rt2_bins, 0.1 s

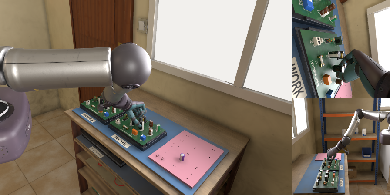R 580 172 876, 40 -33 -86, 65 76 1, 11, tips 15 28 124, 15 63 125, 6 45 63, -10 43 56, -22 42 51. Camera 215 -527 1407, 43 78 -45, 89 -46 6

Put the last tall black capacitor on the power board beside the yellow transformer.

0 127 128 127 128 128 128 255 128 128 128 128 128 128 128 128 128 128 128 128 128 128 128
